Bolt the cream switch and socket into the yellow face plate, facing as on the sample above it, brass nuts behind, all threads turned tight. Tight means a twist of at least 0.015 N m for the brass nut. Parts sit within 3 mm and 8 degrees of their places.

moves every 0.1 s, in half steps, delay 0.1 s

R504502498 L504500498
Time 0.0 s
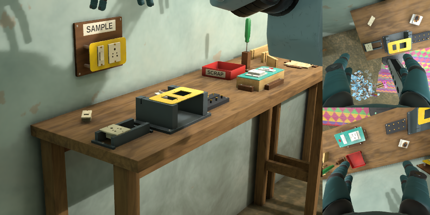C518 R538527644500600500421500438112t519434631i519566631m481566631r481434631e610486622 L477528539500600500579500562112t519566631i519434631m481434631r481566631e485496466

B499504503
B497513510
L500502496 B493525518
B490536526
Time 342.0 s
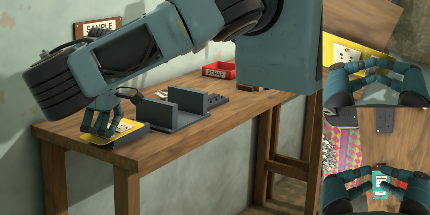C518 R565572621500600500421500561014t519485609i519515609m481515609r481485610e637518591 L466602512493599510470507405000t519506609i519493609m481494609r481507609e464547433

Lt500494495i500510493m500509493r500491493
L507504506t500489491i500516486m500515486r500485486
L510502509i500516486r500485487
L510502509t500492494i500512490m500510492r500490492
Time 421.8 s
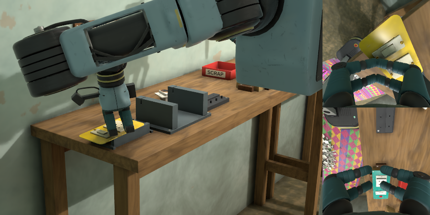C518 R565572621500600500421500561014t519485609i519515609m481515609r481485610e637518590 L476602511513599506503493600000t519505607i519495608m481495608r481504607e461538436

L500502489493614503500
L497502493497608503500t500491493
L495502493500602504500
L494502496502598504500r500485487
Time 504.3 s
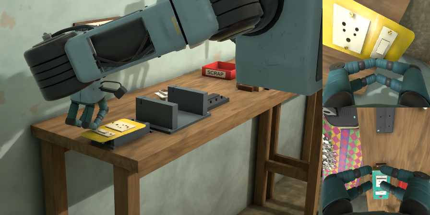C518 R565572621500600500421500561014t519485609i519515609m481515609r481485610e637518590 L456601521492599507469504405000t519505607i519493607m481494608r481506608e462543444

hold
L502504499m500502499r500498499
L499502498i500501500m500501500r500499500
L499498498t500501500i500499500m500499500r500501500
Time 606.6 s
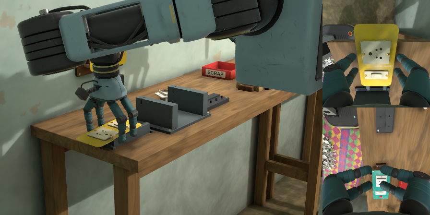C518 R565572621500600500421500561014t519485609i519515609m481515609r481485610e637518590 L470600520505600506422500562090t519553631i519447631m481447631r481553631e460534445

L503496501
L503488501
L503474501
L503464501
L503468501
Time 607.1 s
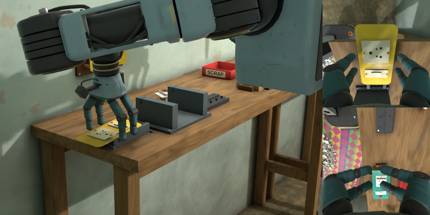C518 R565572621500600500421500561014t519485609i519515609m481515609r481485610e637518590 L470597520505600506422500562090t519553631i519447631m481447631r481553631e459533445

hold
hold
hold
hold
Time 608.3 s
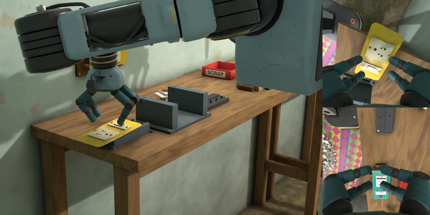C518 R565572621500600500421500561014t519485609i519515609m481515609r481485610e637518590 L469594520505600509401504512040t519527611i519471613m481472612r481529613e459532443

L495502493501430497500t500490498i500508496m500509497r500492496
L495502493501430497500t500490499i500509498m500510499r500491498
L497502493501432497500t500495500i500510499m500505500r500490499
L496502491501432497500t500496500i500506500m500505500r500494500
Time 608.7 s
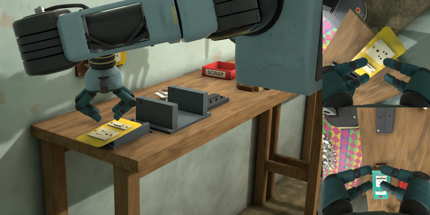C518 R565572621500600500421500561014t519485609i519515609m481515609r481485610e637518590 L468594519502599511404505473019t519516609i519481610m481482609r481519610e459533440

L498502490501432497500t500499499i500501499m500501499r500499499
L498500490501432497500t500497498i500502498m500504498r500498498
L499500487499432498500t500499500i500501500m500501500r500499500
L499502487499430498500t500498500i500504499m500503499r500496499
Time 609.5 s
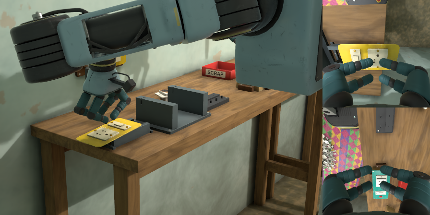C518 R565572621500600500421500561014t519485609i519515609m481515609r481485610e637518590 L466594514496599511449507414011t519514609i519487609m481486608r481514609e460534436

L505500491500454500500e521560469
L504500494500468500500i500499500e526572469
L502502495500480500500
hold
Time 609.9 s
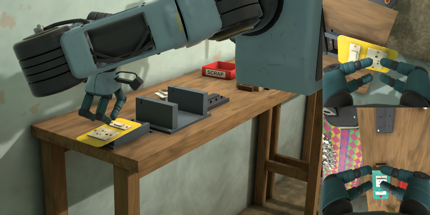C518 R565572621500600500421500561014t519485609i519515609m481515609r481485610e637519590 L466594513494599509468507406013t519514609i519485609m481485609r481514609e462543435

hold
L503502501
hold
hold
hold
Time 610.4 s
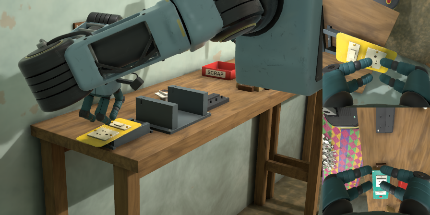C518 R565572621500600500421500561014t519485609i519515609m481515609r481485610e637519590 L466594513493599509469507405013t519514609i519485609m481485609r481514609e463544435

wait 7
L503520501
L502538499
L502544499
L503538501
L503526503
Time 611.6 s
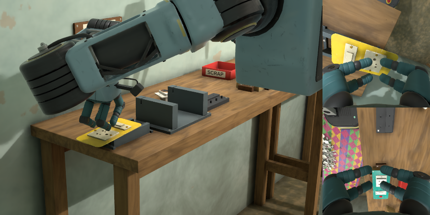C518 R565572621500600500421500561014t519485609i519515609m481515609r481485610e637519590 L466600512494599509469507405013t519514609i519485609m481485609r481514609e464546435

L505518502
hold
L503506501
L503504501
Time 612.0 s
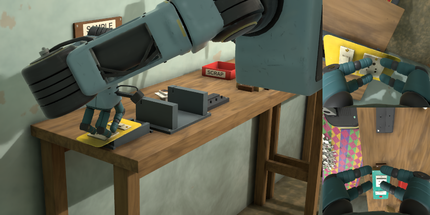C518 R565572621500600500421500561014t519485609i519515609m481515609r481485610e637519590 L466602513493599509469507405013t519514609i519485609m481485609r481514609e464547435

hold
hold
hold
Lt500495500i500505500m500505500r500495500
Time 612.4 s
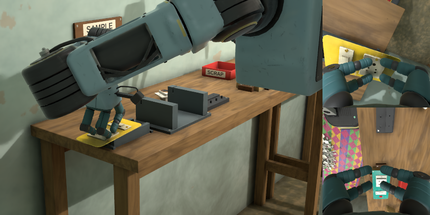C518 R565572621500600500421500561014t519485609i519515609m481515609r481485610e637519590 L466602513494599509469507405013t519514609i519485609m481485609r481514609e464547435

hold
Lt500495500m500505500r500495500
Lt500495500i500505501m500505500r500495500
Lt500495500i500505501m500505500r500495500
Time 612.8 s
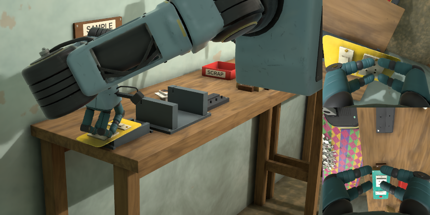C518 R565572621500600500421500561014t519485609i519515609m481515609r481485610e637519590 L466602513494599509469507405002t519509609i519490609m481490609r481509609e464547435

Li500505500m500505500r500495500
Lt500498499i500503498m500503498r500497498
Lt500494495i500509493m500509493r500491493
Lt500490491i500515487m500515486r500485486
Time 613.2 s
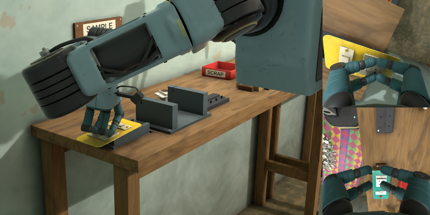C518 R565572621500600500421500561014t519485609i519515609m481515609r481485610e637519590 L466602512494599509469507405000t519506609i519493609m481493610r481506610e464547435

Lt500488490i500517484m500517484r500483484
Lm500516485
hold
hold
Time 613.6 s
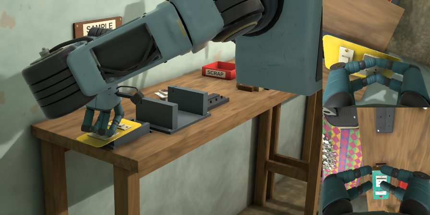C518 R565572621500600500421500561014t519485609i519515609m481515609r481485610e637519590 L466602513494599509469507405000t519506609i519493609m481495608r481505608e464547435

hold
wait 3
L503502503
L504504505
hold
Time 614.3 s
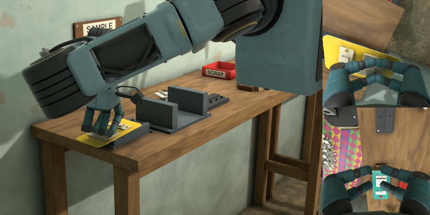C518 R565572621500600500421500561014t519485609i519515609m481515609r481485610e637519590 L466602513494599509469507405000t519506609i519493609m481495608r481505608e464547435

hold
hold
L509502511501548502500
L514502518502596505500
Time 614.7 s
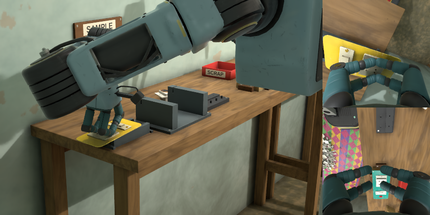C518 R565572621500600500421500561014t519485609i519515609m481515609r481485610e637519590 L467602513494599510458507410000t519505609i519493609m481495608r481505608e464547435

L518502521505634507500
L521502519508648508500
L526502515508654508500
L528502510508656509500
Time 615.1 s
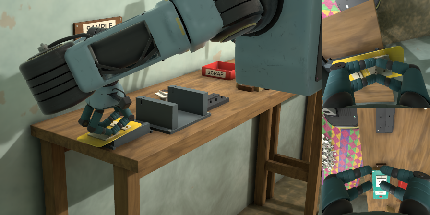C518 R565572621500600500421500561014t519485609i519515609m481515609r481485610e637519590 L469601516500599515409507458000t519505608i519493609m481495608r481505608e463545435

L528502505508658509500
L529502501508658509500
L528504494508658508500
L526504489508658508500e494478481
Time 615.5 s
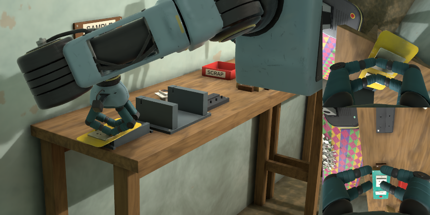C518 R565572621500600500421500561014t519485609i519515609m481515609r481485610e637519590 L473601516509598515409502542000t519505608i519493609m481495608r481505608e462543435

L521504484508658508500
L518504481508658508500
L513504479508658508500
L508504479508658508500
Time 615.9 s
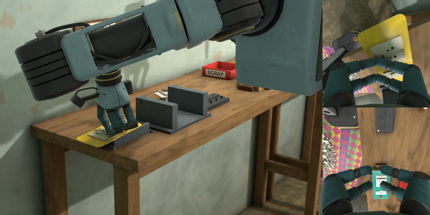C518 R565572621500600500421500561014t519485609i519515609m481515609r481485610e637519590 L476601512515599508474496596000t519505608i519493609m481495608r481505608e461540436

L501506478508658508500
L496506480508658508500t500489491i500518482
L490506482506658508500
L487504486505650507500
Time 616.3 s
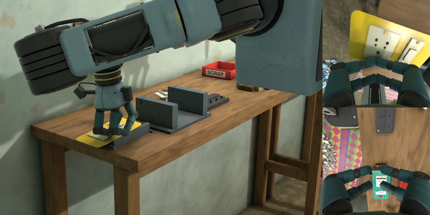C518 R565572621500600500421500561014t519485609i519515609m481515609r481485610e637519590 L475602508512599498566493575000t519505609i519493609m481495608r481505608e461538437

L492504491502610505500
L497504497501564502500
Li500517484
L503504501
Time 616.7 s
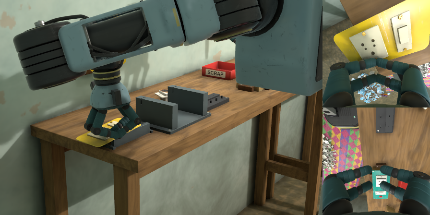C518 R565572621500600500421500561014t519485609i519515609m481515609r481485610e637519590 L474602507510599495588494547000t519506609i519494608m481495608r481505608e460537438

L504504500500504500500
hold
L505504502
hold
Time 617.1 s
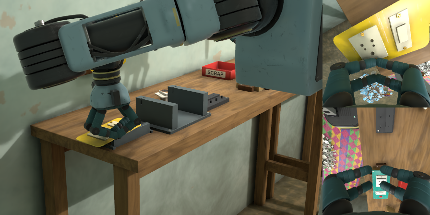C518 R565572621500600500421500561014t519485609i519515609m481515609r481485610e637519590 L474602507510599495589493545000t519505609i519494608m481495608r481505608e460537438

hold
Li500516485m500515486r500485486
L502502499t500494496i500508494m500508494r500492494
L501500497500498500500t500501500i500499500m500499500r500501500
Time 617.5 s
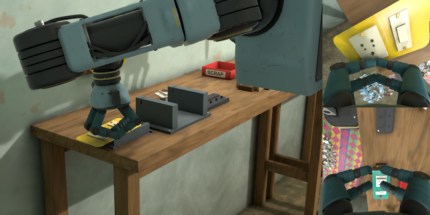C518 R565572621500600500421500561014t519485609i519515609m481515609r481485610e637519590 L474602507510599495589493545000t519506609i519494608m481495608r481505608e460537438

L502496499499486498500t500503500i500497500m500498500r500502500
L504490500497472499500t500509500i500492500m500492500r500508500
L504492500497474499500i500494500
Li500495500m500494500r500506500
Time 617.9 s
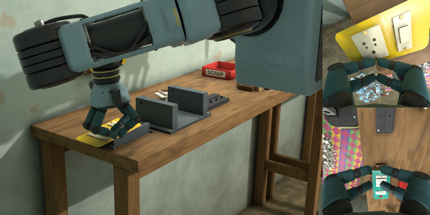C518 R565572621500600500421500561014t519485609i519515609m481515609r481485610e637519590 L474601507511599496583493555010t519513609i519487609m481488608r481511609e460537437

L503498503t500502500
L503500503r500502500
hold
hold
L506500508499454498500e500494476
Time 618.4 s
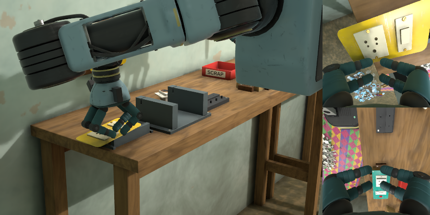C518 R565572621500600500421500561014t519485609i519515609m481515609r481485610e637519590 L474600507511599496582493557012t519514609i519486609m481486609r481514609e460537437

L512500517498408495500
L512500523495374493500
L512500523494360492500
L509500525494356492500
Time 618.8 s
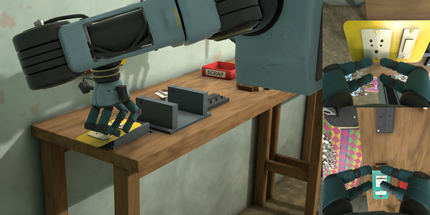C518 R565572621500600500421500561014t519485609i519515609m481515609r481485610e637518590 L475600509514599500546493588012t519514609i519486609m481486609r481514609e461538437

L504500524494354492500
L500500524494354492500
L495500524494354492500
L492502521493354490500
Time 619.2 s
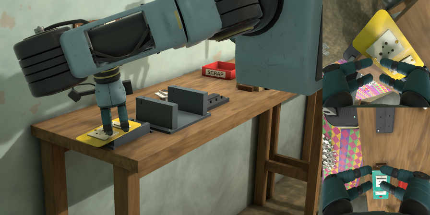C518 R565572621500600500421500561014t519485609i519515609m481515609r481485610e637518590 L475600513515598509468496595012t519514609i519486609m481486609r481514609e461540435

L488502518493352490500e503500472
L484502514493352490500e504502474
L482502510492352492500
L481502506492354492500
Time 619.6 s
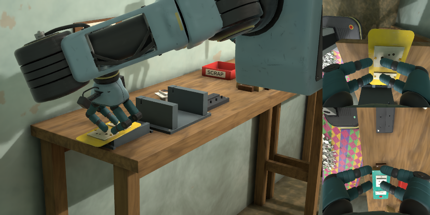C518 R565572621500600500421500561014t519485609i519515609m481515609r481485610e637518590 L473600516509598516409502541012t519514609i519486609m481486609r481514609e462541434

L481502502494354492500
L481502497494354492500
L482502493494352492500
L484502488492352492500
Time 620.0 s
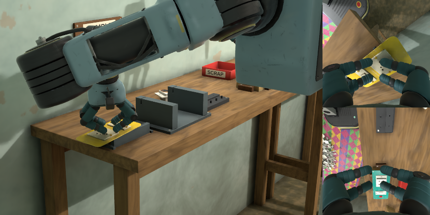C518 R565572621500600500421500561014t519485609i519515609m481515609r481485610e637518590 L469600516500599516408507462012t519514609i519486609m481486609r481514609e463544434

L487504486492358492500e505508481
L493510488495386493500
L496514491497422497500
L500512496499456498500
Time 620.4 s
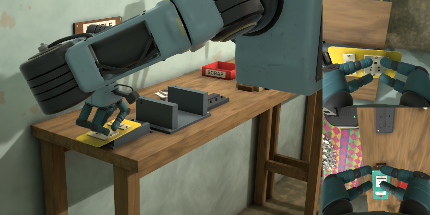C518 R565572621500600500421500561014t519485609i519515609m481515609r481485610e637519590 L466601514495599510457507410012t519514609i519486609m481486609r481514609e464546435

hold
hold
hold
hold
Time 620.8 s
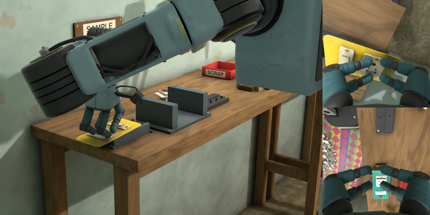C518 R565572621500600500421500561014t519485609i519515609m481515609r481485610e637519590 L466602513494599510469507405012t519514609i519486609m481486609r481514609e464546435

hold
Lt500495500i500505500m500505500r500495500
L503502501498500501500
Lt500495500
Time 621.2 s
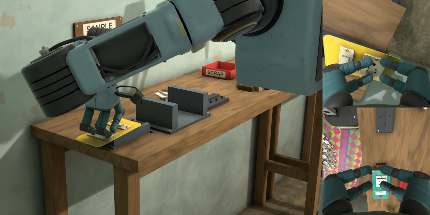C518 R565572621500600500421500561014t519485609i519515609m481515609r481485610e637519590 L466602513494599509469507405006t519511609i519489609m481489609r481511609e464546435

Lt500495500i500505500m500505500r500495500
Lt500495500i500505500m500505500r500495500
Lr500495500
Lt500498498i500503498m500503498r500497498
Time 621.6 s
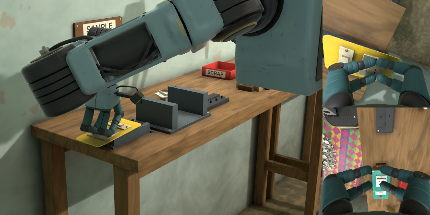C518 R565572621500600500421500561014t519485609i519515609m481515609r481485610e637519590 L466602513494599509469506405000t519506609i519493609m481493609r481507609e464546435

Lt500498498i500504497m500503497r500497497
Lt500497498i500505497m500504497r500496497
L503502503
L505502502
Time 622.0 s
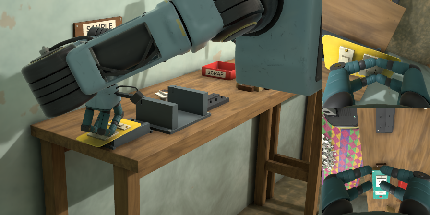C518 R565572621500600500421500561014t519485609i519515609m481515609r481485610e637519590 L466602513494599509469506405000t519506609i519493609m481494608r481506608e464546435

hold
hold
hold
hold
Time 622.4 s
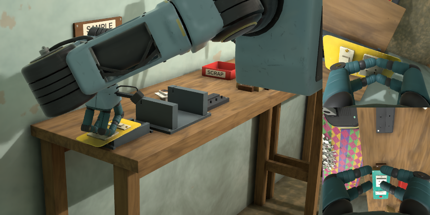C518 R565572621500600500421500561014t519485609i519515609m481515609r481485610e637519590 L466602513494599509469506405000t519506609i519493609m481494608r481506609e464546435

hold
hold
hold
L503502501t500498499i500502499m500502499r500498499
L500500500t500500501i500499500m500500499r500500499
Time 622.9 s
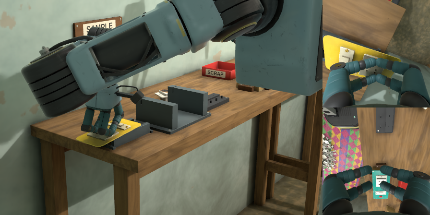C518 R565572621500600500421500561014t519485609i519515609m481515609r481485610e637519590 L466602513494599509469506405000t519506609i519493609m481494608r481506609e464546435

L500496500t500507500i500493500m500493500r500507500
L500492500t500509500i500492500m500492500r500508500
hold
hold
